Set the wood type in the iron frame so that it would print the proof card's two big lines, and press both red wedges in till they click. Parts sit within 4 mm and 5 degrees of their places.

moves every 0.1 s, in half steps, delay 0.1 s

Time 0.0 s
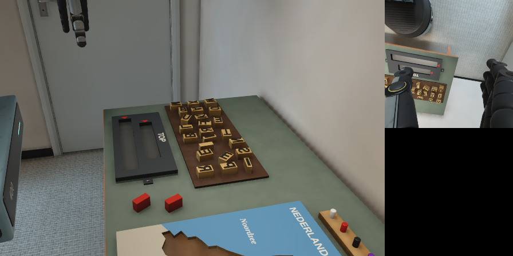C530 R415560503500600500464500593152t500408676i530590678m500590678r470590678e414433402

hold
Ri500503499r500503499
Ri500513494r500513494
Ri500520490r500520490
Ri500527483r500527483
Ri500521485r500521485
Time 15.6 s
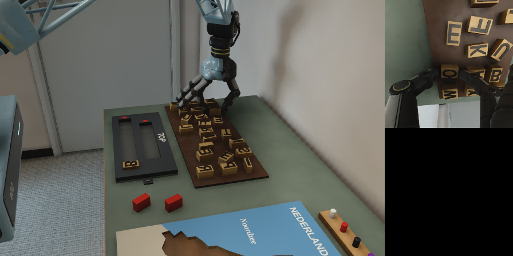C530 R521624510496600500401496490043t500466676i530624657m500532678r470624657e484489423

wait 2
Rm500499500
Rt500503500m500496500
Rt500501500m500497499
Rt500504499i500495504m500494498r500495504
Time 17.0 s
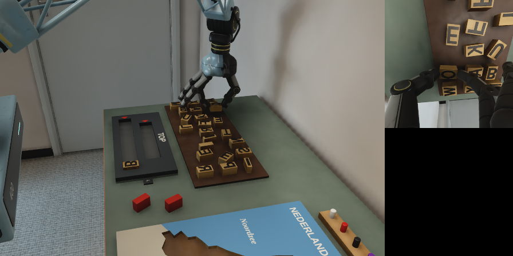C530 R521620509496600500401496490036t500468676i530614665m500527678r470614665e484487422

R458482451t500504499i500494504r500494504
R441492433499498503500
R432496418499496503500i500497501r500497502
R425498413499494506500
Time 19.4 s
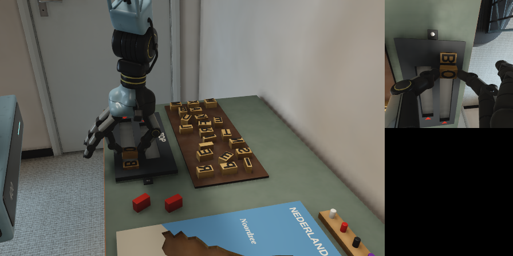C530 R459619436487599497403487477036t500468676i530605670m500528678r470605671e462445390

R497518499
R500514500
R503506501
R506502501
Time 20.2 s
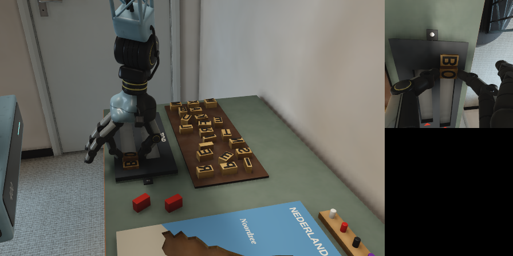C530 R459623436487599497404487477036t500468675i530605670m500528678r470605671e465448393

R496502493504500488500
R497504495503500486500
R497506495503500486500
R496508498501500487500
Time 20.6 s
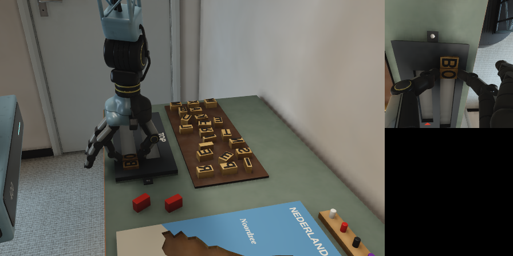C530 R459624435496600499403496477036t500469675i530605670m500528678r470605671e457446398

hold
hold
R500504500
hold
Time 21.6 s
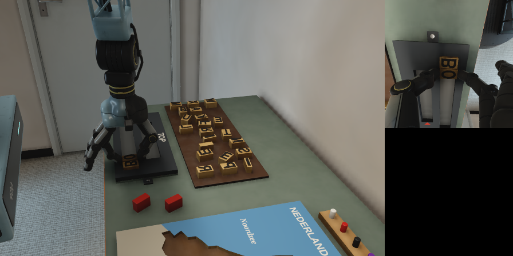C530 R458625435500600500403500477037t500468675i530605670m500528678r470605671e450444403

R500502500t500498500
R500490500t500497500m500503500
R502474499m500503501
R512464499500506500500i500505497r500504497
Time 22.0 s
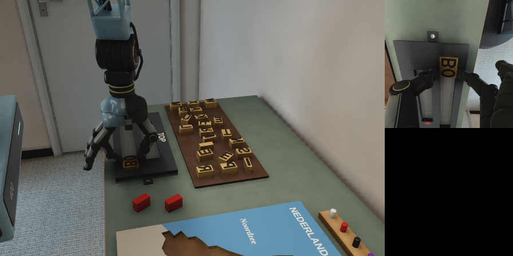C530 R458623435500600500403500477041t500466675i530605670m500531677r470605671e450444403

R524464501500516500500t500500501i500511494r500512492
R543476503501534502500i500515491r500515490
R554486502501552502500i500511492r500513491
R565496500501572502500i500507494r500508494
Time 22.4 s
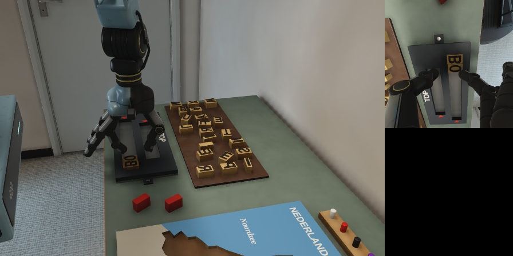C530 R464617436500600500400500494043t500465676i530618663m500532678r470618662e450440395

R570498504501584502500i500505496
R572500503501588502500i500504497r500502498
R575500501501588502500r500502498e509510511
R576500503501590502500e507510514
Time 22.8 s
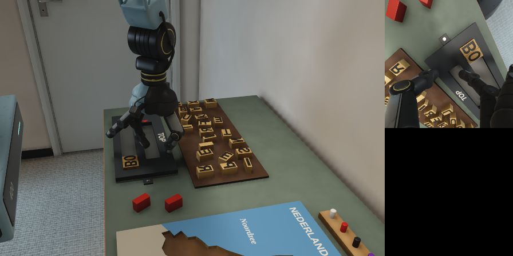C530 R477617436499600501410498544043t500465676i530624657m500532678r470623658e454442394

R574498504500590500500e508512516
R574500504502590499500e508512516
R572500503502588499500e508512519
R572500503502588499500e505514523
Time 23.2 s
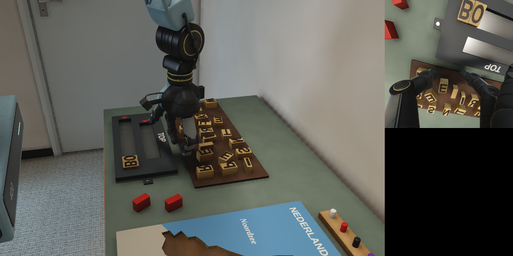C530 R494617437499600503463497593043t500465676i530624658m500532678r470625657e456445397

R573498502502588499500e504514528
R573500502503588498500e504516531
R572500503503586498500
R567502504502574499500
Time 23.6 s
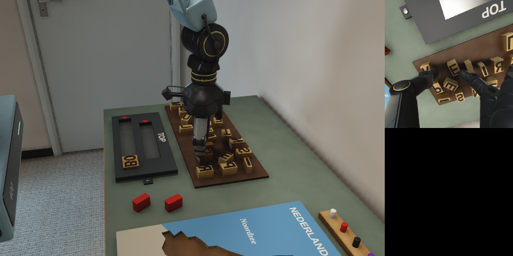C530 R509616438502600505525495597043t500465676i530624658m500532678r470625657e457448402

R563504504502558499500
R552510502502536499500
R539514501500518500500
R523510502499506498500
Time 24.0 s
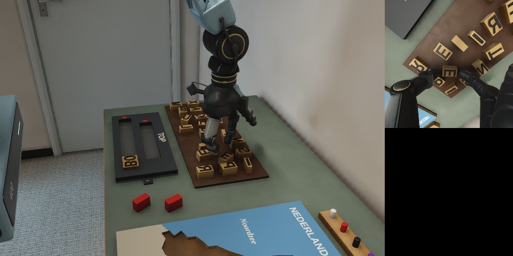C530 R521618439503600505559494581043t500465676i530624658m500532678r470625657e460452407

R507504500
hold
hold
R500508500500498500500
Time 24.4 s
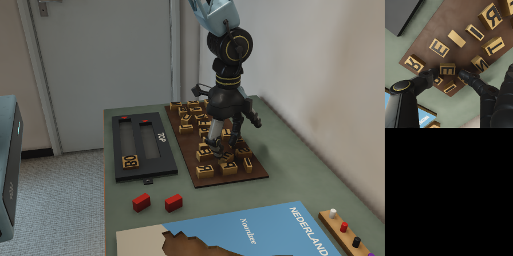C530 R523619439504600504560494580043t500465676i530624658m500532678r470625657e461454409

R499514498
R501520497
R502522499
R500522500
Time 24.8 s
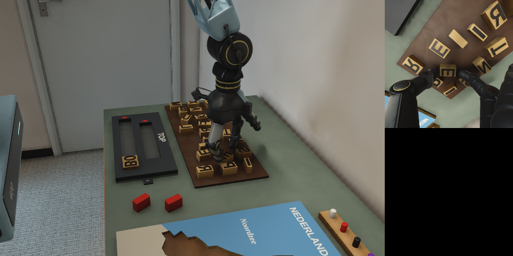C530 R523622439504600504559495580043t500465676i530624658m500532678r470625657e463455409

R500518500
hold
R500502500
hold
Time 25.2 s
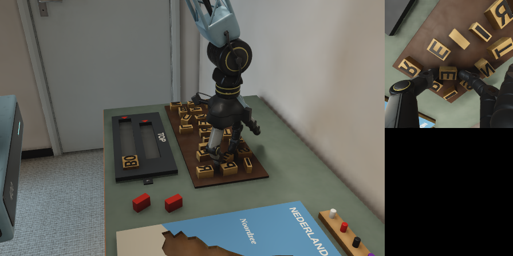C530 R523625439504600504559495580043t500466676i530624658m500532678r470625657e465458410

hold
Rt500504500m500496500
Rt500502499m500497499
Rt500504499i500498502m500494498r500494505
Rt500503500i500501499m500498500r500501500
Rt500502500i500501499m500498500r500501500
Rt500503499i500498502m500495499r500496503
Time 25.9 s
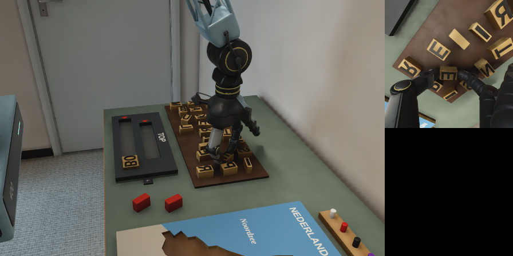C530 R523625439504600504559495580037t500468676i530623659m500529677r470622659e465458410

R500492500i500495504r500493506
R500480500t500504499i500494505m500494499r500493506
R497468499i500495504r500498501
R490464499
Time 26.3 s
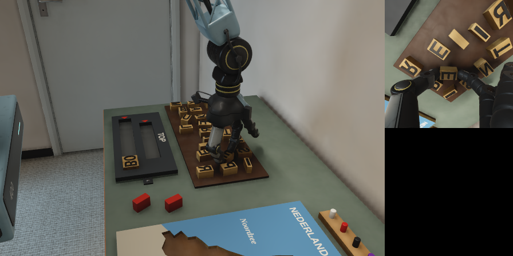C530 R523623439504600504559495580036t500469675i530616664m500528678r470615665e464457410

R474470500500492500500i500499500r500499500
R456480503500480500500r500502498
R442490503500462500500
R436496504500442500500
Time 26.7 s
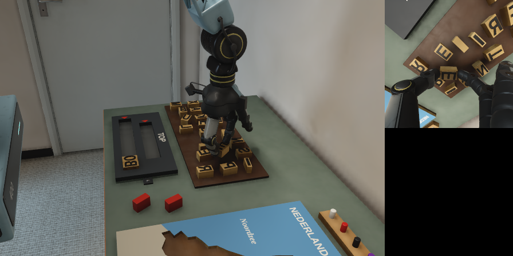C530 R518617439504600505554494584036t500469675i530610669m500529678r470608670e459451407

R435498503502426499500
R435500503503418501500e502482460
R435500503504414502500e507486460
R434500505504414502500e511490462
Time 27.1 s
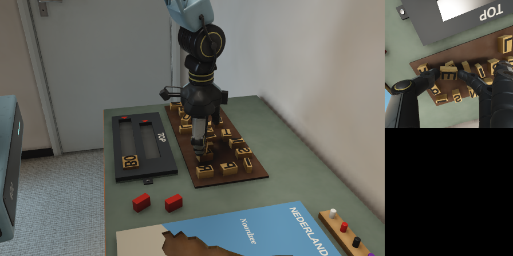C530 R505617439502600507508493599036t500469675i530608670m500529678r470608670e458447400

R436498504504414502500
R435500503504416502500
R433502504502416503500
R434500505502414503500
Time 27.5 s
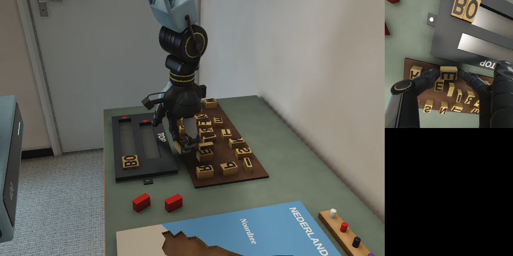C530 R491617440496600508449491586036t500469675i530608670m500529678r470608670e460445393

R434500505502414503500
R436500504502416503500
R433500504501416504500
R434500505501416504500
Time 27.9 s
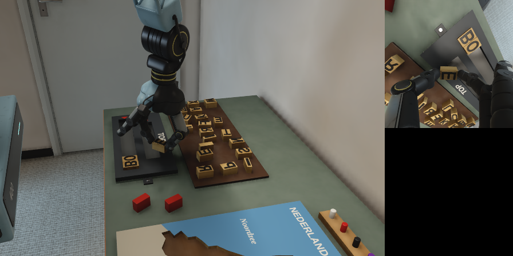C530 R477617441491599505409489540036t500469675i530608670m500529678r470608670e462445389

R437502503499424503500
R440504504499438503500e496502515
R446506505499458503500
R456510503499478503500
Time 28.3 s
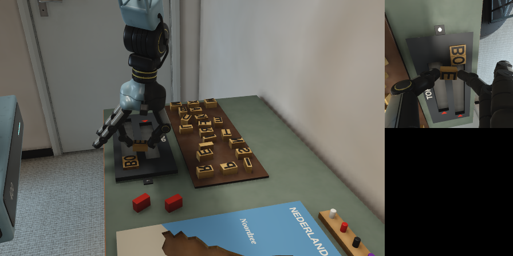C530 R464617441488599499402488487036t500469675i530608670m500528678r470608670e462446390

R471512500499492503500
hold
R498500501500500500500
hold
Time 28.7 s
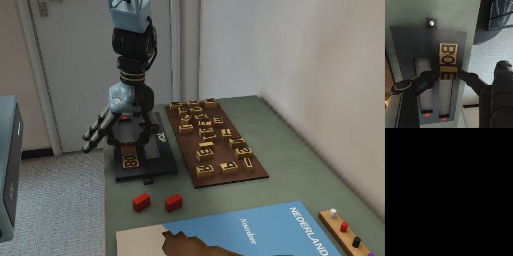C530 R457619442487599497404486477036t500469675i530608670m500528678r470608670e462446393

R500500500
R499502498504500502500
R501502497508500504500
R502504496509500506500
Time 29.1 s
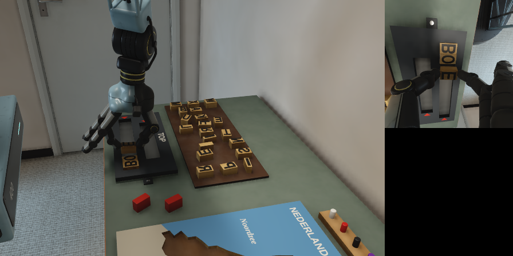C530 R457619442486599498404486477036t500469675i530608670m500528678r470608670e462446392

R503510498
R502516499
R499516503
R501512502
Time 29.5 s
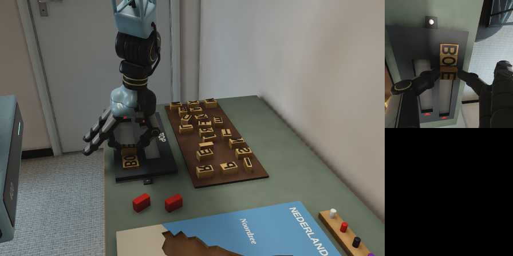C530 R458621441484599502404485476036t500469675i530608670m500528678r470608670e467448390

R504506499
R504502499
R503502498
R501502497501500497500
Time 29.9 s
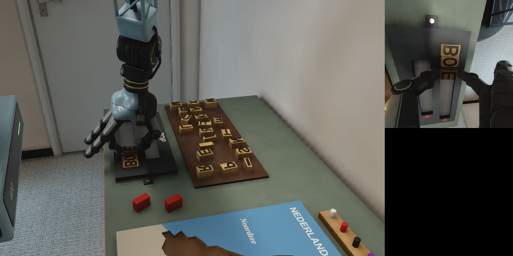C530 R458623442484599502404485476036t500469675i530608670m500529678r470608670e468450391

R499504496502500492500
R497504495504500488500
R496504493503500486500
R496504493503500486500
